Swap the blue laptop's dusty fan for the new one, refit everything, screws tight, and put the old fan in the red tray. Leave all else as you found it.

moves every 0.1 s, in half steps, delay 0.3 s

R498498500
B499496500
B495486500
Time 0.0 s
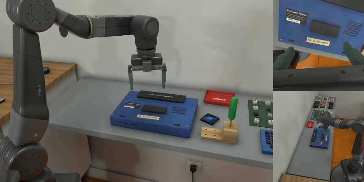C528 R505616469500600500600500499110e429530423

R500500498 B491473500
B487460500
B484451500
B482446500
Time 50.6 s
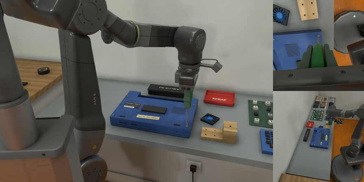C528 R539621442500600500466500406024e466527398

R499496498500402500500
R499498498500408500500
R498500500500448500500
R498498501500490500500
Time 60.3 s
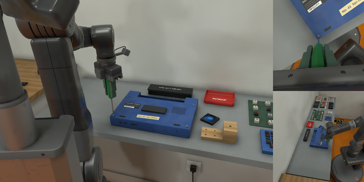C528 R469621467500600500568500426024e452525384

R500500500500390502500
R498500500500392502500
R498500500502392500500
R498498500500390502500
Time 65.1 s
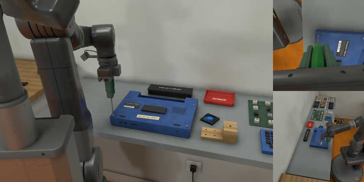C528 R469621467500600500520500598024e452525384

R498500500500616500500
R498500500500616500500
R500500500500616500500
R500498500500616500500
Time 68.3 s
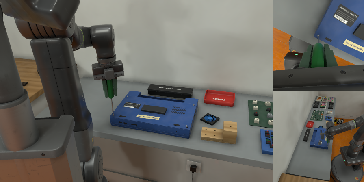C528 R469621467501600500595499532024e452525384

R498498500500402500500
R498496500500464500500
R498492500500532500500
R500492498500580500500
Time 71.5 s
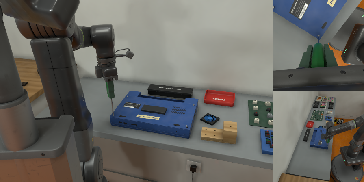C528 R469621467500600500542500409024e452525384

R498500500500392500500
R500500500500390500500
R500500500500390502500
R500500500500390502500
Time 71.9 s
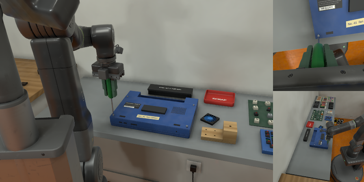C528 R469621467500600500595500470024e452525384

R498500500501390502500
R498498500501390502500
R498498500500390500500
R498498500500402500500
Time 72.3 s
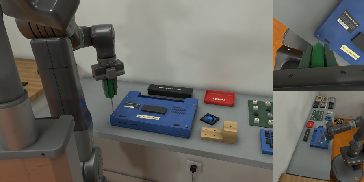C528 R469621467500600500586500551024e452525384

R500496500500464500500
R500492498500532500500
R500492498500580500500
R498496500500606500500
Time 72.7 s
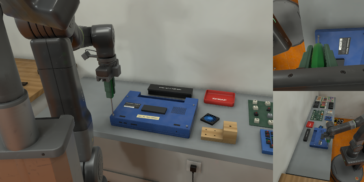C528 R469621467500600500530500595024e452525384

R498498501500614500500
R500498500500616502500
R500500500500616502500
R500500500500616500500
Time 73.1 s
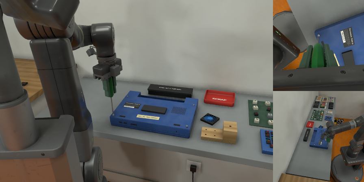C528 R469620467500600501567500575024e452525383

R500500500500616500500
R500500500500618500500
R500500500500618500500
R500498500500616500500
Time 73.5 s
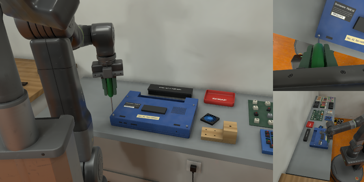C528 R469620467500600500600500506024e452525383

R500500498500616500500
R499502498500616500500
R499504498500616500500
R498504500500608500500
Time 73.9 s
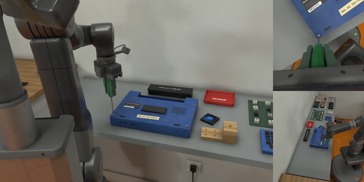C528 R469620467500600500559500419024e452525383

R501504504500568500500
R503504507
R503506505
R501502502502500500500
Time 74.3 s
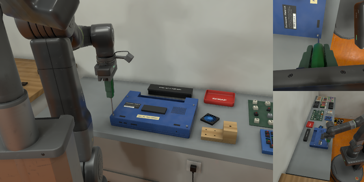C528 R469620467500600500485500401024e452525384

hold
hold
R500500500502452499500
R499500498502406499500
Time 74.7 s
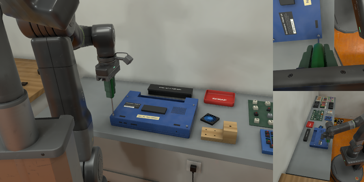C528 R469621468500600499466499406024e452525385

R499500498502392499500
R498500500500390500500
R500500500500390500500
R500500500500390500500
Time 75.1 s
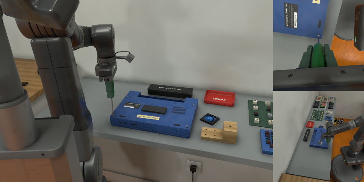C528 R469621467500600500501500400024e452525384

R500500500500390500500
R500500500500390500500
R500500500500392500500
R500500500500392500500
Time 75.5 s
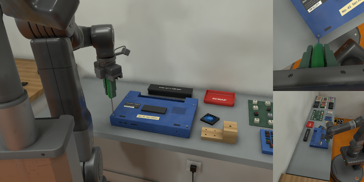C528 R469621467500600500575500434024e452525384

R498500500500390502500
R498500500500390502500
R498500500501390502500
R498498500501390502500
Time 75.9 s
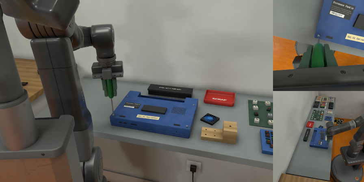C528 R469621467501600500599499512024e452525384

R498498500500390502500
R500498500500402500500
R500496498500464500500
R500492498500532500500
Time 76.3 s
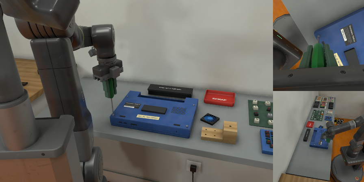C528 R469621467500600501557500582024e452525384

R498492500498580500500
R498496500500606500500
R500498500500614500500
R500498500500616500500
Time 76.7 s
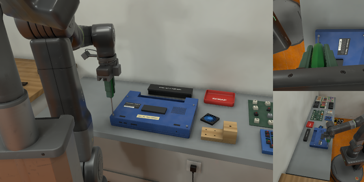C528 R469620467500600500532500595024e452525383

R500500500500616500500
R498500500500616500500
R498500500500616500500
R500500500500616500500
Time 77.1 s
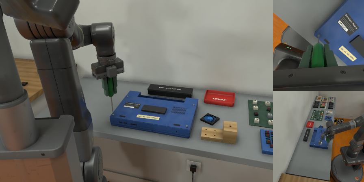C528 R469619467500600500592500539024e452525383

R500500500500618500500
R500500500500618500500
R500500500500616500500
R500502498500616500500
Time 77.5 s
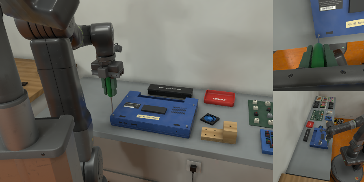C528 R469620467500600500588500453024e452525383

R500502498502616500500
R499502498502608500500
R500504502500568500500
R503506507
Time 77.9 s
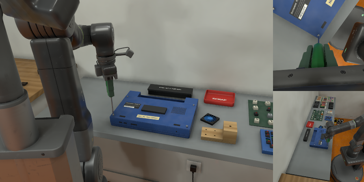C528 R469620467500600500518500402024e452525384

R503506507500504500500
hold
hold
R500500500502452499500
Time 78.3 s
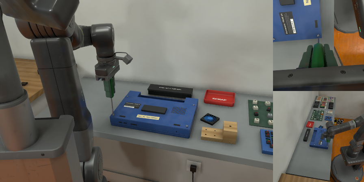C528 R469620467500600500466500406024e452525385

R499500498502404500500
R499500498502390500500
R499500498502392500500
R500500500500390500500
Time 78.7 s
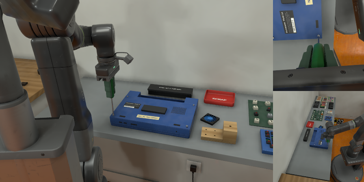C528 R469621467500600499480499402024e452525385

R500500500500390500500
R500500500500390500500
R498500500500390500500
R498500500500390500500
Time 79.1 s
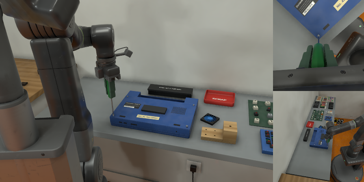C528 R469621467500600500560500420024e452525384

R500500500500390500500
R500500500500392502500
R500500500500392502500
R498500500500390500500
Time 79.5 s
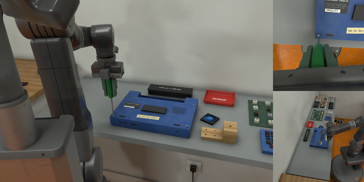C528 R469621467501600500600499491024e452525384

R498498500500390500500
R498498500500390502500
R500498500500402502500
R500496498500464502500
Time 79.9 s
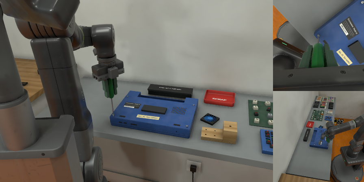C528 R469621467501600500573500568024e452525384

R499492498500532500500
R498492500500580500500
R498496500500606500500
R500498500500614500500
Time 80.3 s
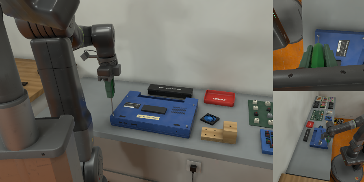C528 R469620467500600500522500598024e452525384

R500498500500616500500
R500500500500616500500
R500500500500616500500
R500500500500616500500
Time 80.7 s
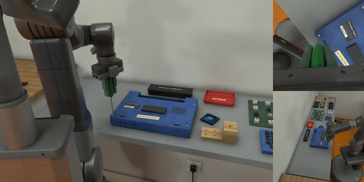C528 R469620467500600500574500567024e452525383

R498500500500616500500
R498500500500616500500
R500498500500618500500
R502500500502618500500
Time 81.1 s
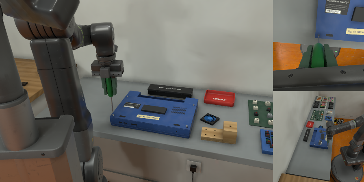C528 R469619467500600500599500484024e452525383

R500502498502616500500
R499502496500616500500
R499504498500608500500
R501506504500568500500
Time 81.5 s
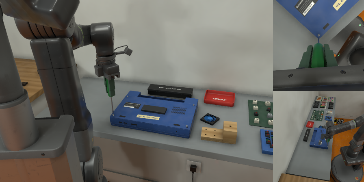C528 R469620467500600500539500408024e452525383

R502506509
hold
hold
hold
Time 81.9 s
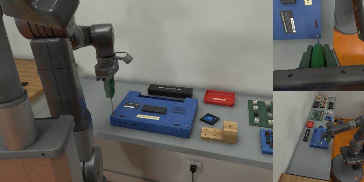C528 R469620467500600500467500405024e452525384

R500500500502452500500
R499500498502404500500
R499500498502390500500
R499500498502390500500
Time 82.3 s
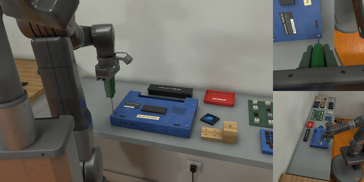C528 R469621468500600499466499406024e452525385

R500500500500388500500
R500500500500388500500
R500500500500388500500
R500500500500388500500
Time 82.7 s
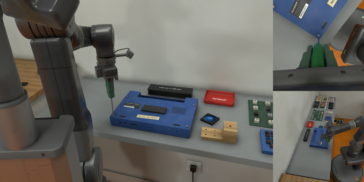C528 R469621467500600500542500409024e452525384

R498500500500388500500
R498500500500388500500
R500500500500388502500
R500500500500388502500
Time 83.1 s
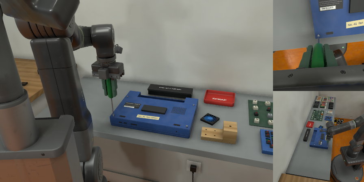C528 R469621467500600500596500473024e452525384

R498500500500388502500
R498500500501388502500
R498500500500388502500
R498500500500388500500
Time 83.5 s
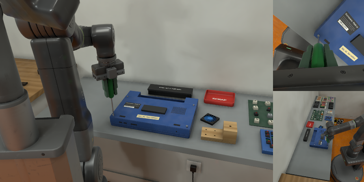C528 R469621467500600500583500556024e452525384

R498500500500388500500
R500498498500388502500
R502498500500388500500
R500498500500396500500
